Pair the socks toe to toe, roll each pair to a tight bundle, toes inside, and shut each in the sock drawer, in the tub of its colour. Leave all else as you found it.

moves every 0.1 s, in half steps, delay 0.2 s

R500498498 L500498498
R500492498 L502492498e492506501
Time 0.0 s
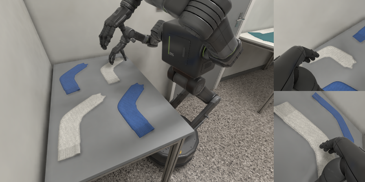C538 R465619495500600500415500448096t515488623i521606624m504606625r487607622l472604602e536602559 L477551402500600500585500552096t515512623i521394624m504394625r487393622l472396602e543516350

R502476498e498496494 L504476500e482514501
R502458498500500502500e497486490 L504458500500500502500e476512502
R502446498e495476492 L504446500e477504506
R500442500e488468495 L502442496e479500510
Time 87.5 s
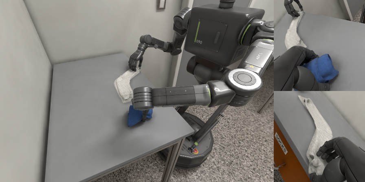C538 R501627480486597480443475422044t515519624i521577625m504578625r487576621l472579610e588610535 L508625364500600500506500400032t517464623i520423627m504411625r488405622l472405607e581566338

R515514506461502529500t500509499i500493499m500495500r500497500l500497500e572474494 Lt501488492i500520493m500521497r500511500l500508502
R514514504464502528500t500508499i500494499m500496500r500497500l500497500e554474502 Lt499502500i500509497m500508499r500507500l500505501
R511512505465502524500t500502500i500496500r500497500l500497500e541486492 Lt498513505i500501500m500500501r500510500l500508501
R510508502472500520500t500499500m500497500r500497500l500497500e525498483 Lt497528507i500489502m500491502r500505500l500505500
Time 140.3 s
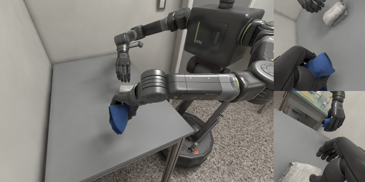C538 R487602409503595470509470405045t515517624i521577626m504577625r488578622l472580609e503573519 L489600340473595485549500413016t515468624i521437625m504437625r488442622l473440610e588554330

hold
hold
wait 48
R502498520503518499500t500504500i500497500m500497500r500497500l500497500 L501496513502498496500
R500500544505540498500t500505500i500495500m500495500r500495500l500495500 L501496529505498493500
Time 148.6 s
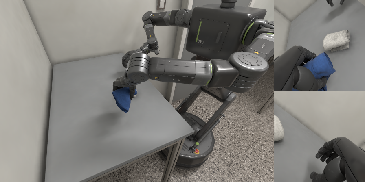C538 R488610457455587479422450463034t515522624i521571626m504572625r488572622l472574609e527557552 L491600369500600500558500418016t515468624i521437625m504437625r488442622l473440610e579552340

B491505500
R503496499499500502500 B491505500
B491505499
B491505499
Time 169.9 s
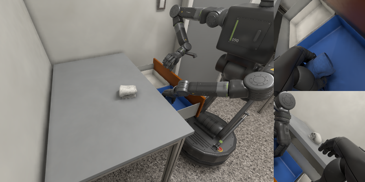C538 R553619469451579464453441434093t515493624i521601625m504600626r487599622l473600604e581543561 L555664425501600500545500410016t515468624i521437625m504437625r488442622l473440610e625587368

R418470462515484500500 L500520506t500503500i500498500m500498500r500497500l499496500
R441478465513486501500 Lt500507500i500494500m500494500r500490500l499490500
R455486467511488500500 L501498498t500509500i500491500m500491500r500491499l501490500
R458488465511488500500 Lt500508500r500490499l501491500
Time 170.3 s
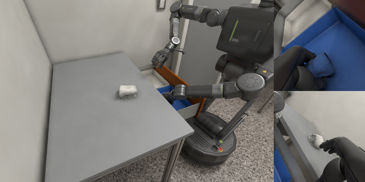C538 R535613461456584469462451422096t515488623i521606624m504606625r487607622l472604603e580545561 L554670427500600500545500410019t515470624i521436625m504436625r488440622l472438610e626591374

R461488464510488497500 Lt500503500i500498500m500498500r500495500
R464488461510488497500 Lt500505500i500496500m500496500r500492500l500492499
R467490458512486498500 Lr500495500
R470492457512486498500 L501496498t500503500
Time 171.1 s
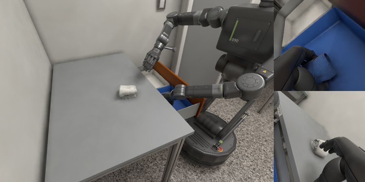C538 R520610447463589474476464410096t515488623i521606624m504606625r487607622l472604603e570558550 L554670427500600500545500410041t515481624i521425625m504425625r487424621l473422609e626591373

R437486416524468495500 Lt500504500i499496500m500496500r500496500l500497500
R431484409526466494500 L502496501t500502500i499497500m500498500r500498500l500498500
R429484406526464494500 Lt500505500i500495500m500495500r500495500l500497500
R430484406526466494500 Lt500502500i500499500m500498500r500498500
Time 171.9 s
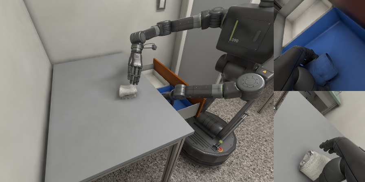C538 R495607415479598493515496401096t515488623i521606624m504606625r487607622l472604603e547560497 L554669427500600500545500410059t515490624i521416625m504416625r487415621l472413610e626590373

R499498502 L504482502t500506500i500493500m500493500r500494500l500494499
L503480503t500505500r500495500l500494498
L503484499r500495500
R503498499500500500500
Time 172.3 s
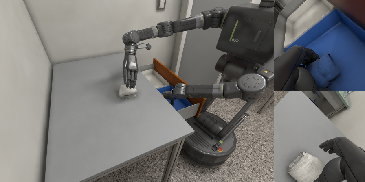C538 R492606411480598496520500402096t515488623i521606624m504606625r487607622l472604603e547559491 L554667427500600500545500410069t515495624i521411625m504411625r487411622l472409609e626589371

R503498499
hold
L504498502
hold
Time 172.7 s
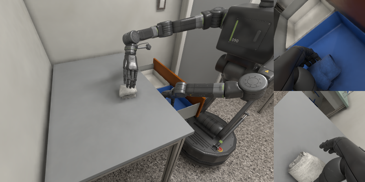C538 R492606411480598496520500402096t515488623i521606624m504606625r487607622l472604603e547559491 L554666427500600500545500410074t515498624i521408625m504408625r487408621l472406607e626589371

hold
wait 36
R496526498 L503476499
R488554497 L503454499
R484576496 L501434498
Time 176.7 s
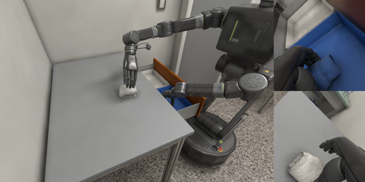C538 R491606411480598496520500402096t515488623i521606624m504606625r487607622l472604603e547560491 L554666427500600500545500410074t515498624i521408625m504408625r487408621l472406607e626588370

R483574493 L502426501500502500500t500497500i500504500m500503500r500503500l500507502
R491564496 L500408500t500495500i500506500m500505500r500505500l500510502e488450465
R496544498t500505502i500495501m500498500r500497500l500498501 L502392501t500495500r500505500e487440464
R502524501m500495500r500495500l500497502 L503376499t500495500i500506500m500505500r500505500l500505500e487434462
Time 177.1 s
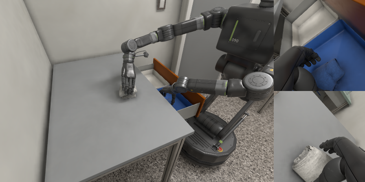C538 R488621410480598496520500402096t515488623i521606624m504606625r487607622l472604603e549566483 L554653427500600500544500410071t515497624i521411625m504410625r487409621l472410609e624581363

Rt500507501i500494501l500496502 L506374500502498501500t500495500i500505500m500505500r500505500l500504500e492436466
Rm500495500r500495500 L519386497504494506500t500495500i500505500m500505500r500505500l500504500
Rt500503500i500495500m500495500r500495500l500497501 L535408495508488512500t500495500i500505500m500505500r500505500l500505500
Rt500503500i500496500m500495500r500495500l500499500 L558450489515478521500t500496500i500505500m500505500r500505500l500505500
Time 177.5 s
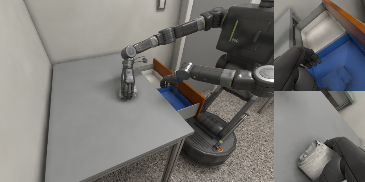C538 R487626410480598496520500402090t515495625i521600625m504601625r487602622l472599605e550567481 L554629427499600500545501411058t515490624i521418625m504416625r487416621l472418609e624568355

R503496499t500504501i500498501m500499500r500494500l500499501 L579480487520472530500t500496500i500505500m500505500r500505500l500505500
Rt500517501i500492501m500496500r500495500l500497502 L595502489523468533500t500496500i500505500m500505500r500505500l500505500
Rt501533499i499483501m500492500r500496500l500496502 L598504493527468535500t500496500i500505500m500505500r500505500l500505500e636610452
Rt503546492i499475500m500487500 L596506492527466535500t500496500i500505500m500505500r500505500l500505500e658638483
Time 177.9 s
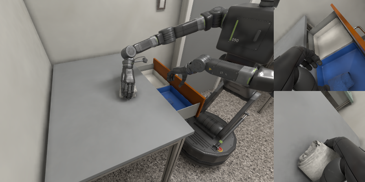C538 R487626410480598496520500402082t515499625i521597626m504597625r487595622l472598606e550567481 L565620425482598509556518419047t515485624i521424625m504422625r487422621l472425609e639572340

Rt503541488i500475498m500486499r500495500l500495502 L593508489524466536500t500496500i500504500m500505500r500505500l500505500e673634506
Rt503529486i500473494m500480497r500490500l500491502 L591506490522466535500t500496500i500505500m500505500r500505500l500505500e673606521
Rt501512494i500480494m500480497r500486500l500486501 L588508491523466533500t500495500i500504500m500505500r500505500l500505500e671582536
Rt500503499i500487496r500487500l500489501 L583508493521468533500t500495500i500505500m500505500r500505500l500505500e670564550
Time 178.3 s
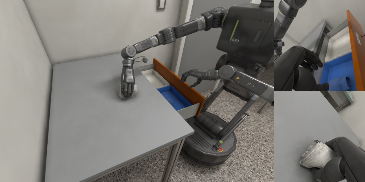C538 R487625410480598495520500402016t517546618i520572626m504582625r488590622l472592608e550567481 L583621424456588518565545439036t515481624i521430625m504429625r487428621l472431609e672596339

Rt499494503i500495499m500498500r500494500l500495500 L571510495519474527500t500495500i500505500m500505500r500505500l500506500e653548559
Rt498476507i500509502m500510502r500504500l500504501 L560508497514478523500t500495500i500505500m500505500r500505500l500506500e635536566
Rt498465506i500519502m500517502r500510500l501506500 L551508497513480521500t500495500i500505500m500505500r500505500l500506500e623528574
Rt498467503i501521501m500515501r500509500l500508499 L549506496513480521500t500495500i500505500m500505500r500505500l501506500e624520592
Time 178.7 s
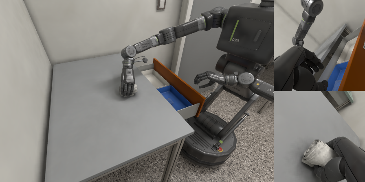C538 R488625410480598496520500402011t517541619i520566624m504570624r488577622l473580610e550567480 L597621422436574519564566460024t515475624i521436625m504435625r487434622l472438609e702606349

Rt499480500i501518499 L546508497512482518500t500495500i500505500m500505500r500505500l501506500e628514615
Rt500493500i501512499 L533508498506488511500t500495500i500505500m500505500r500505500e597508605
Rt500499500 Lt500495500i500505500m500505500r500505500l500503500e556504575
Rt500501500i500499500 L503500499t500495500i500505500m500506500r500505500e525504545
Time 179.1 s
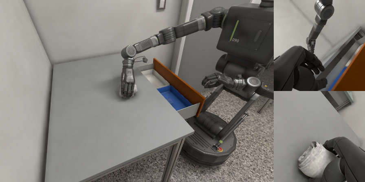C538 R488625410480598496520500402066t515506624i521589625m504587625r487587622l473588609e550567480 L606622422425563517559577474012t515469624i521442625m504441626r487441622l473445609e725609369

Ri500495500 Lt500495500i500505500m500506500r500505500e515504532
Rt500505500i500496500m500499500r500497500l500497500 Lt500495500i500504500r500505500
Rt501511500i500495501m500497500r500496500l500496500 Lt500495500r500503500e508502523
Rt501524498i499489501m500493500r500496500 L506514507504494506500t500495500
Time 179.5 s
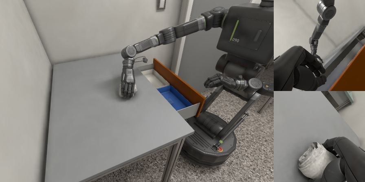C538 R488626410480598496520500402066t515507624i521590625m504587625r487587622l473589609e550567480 L607623422424563516558577475000t515463625i521448626m504448626r487447622l472447609e729610376

Rt502535492i499481499m500489498r500496500l500497500 L517540516511486515500t500493498i500505498m500502499
R502498501t501525494m500489498r500495500l500495500 L526556521512482518500t502482493i499510496m501505498e552482705
Rt501509498i500489498m500490499r500490500l500490500 L520540515507486514500t502482492i499511495m501505497e524484620
Rt500497502m500493500r500489500l500489500 L507514503t502487495i499508497m500503498e504496521
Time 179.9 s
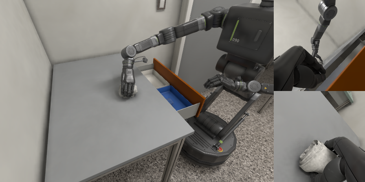C538 R488625410480598496520500402026t516536620i520575625m504578624r488582622l473583609e550567480 L609627423419557514555582482000t515459624i521449626m504450625r487449622l472447609e737609403

Rt499490504i501500501m500496502r500490500l500491500 Lt501496498i500504498m500500499e500504474
Rt499490503i501502501r500494500l500494500 Lt500500499i500502499m500499500e498504467
Rt499494502i500501501m500499501r500496500l500496500 Le498504469
Rm500498500r500497500l500497500 Lm500501500e497502471
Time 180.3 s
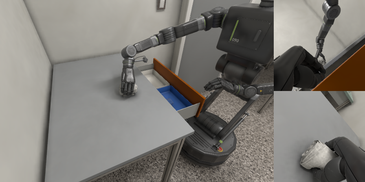C538 R488625410480598496520500402022t516533622i521571625m504570625r487570622l473571609e550567481 L610631424416553511552584486000t515457624i521449626m504450625r487449622l472447609e737608404

Rt500499501m500499500r500499500l499500500 L497524512503496503500m500501500e489508500
Rt500493501i500504500m500505500r500506500l499506501 L490570530507490509500e471518544
Rt500492501i500503500r500508500l500508500 L485600541510486513500
Rt499489500i500506500m500508500r500511500l500511500 L485600541509486515500
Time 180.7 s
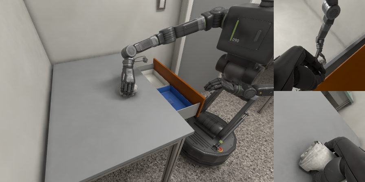C538 R488625410479598496520500402027t516528624i521572625m504569625r487567622l472569609e550567481 L610634426415552511551585488000t514459623i521449625m504451625r487449622l472447609e735610404

Rt499495500i500501500m500503500r500504500l500504499 L490572530508490512500
Rl500501500 L494536515
Li500503499
hold
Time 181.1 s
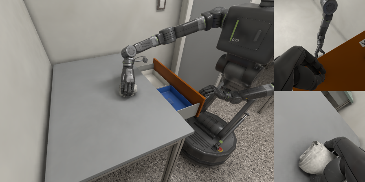C538 R488625410480598496520500402043t515518624i521576625m504576625r487577622l472578609e550567481 L607650433410543506543590497000t514459623i521449625m504451625r487449622l472447609e726614415

Rt500502500r500495500l500496500 L503498499t501497499
Rt501516497i500493499m500496499r500494500l500495500 Lt501496500i499503499
Rt503530492i500485497m500492498
Rt504536487i500481495m500489497r500497500l500497500
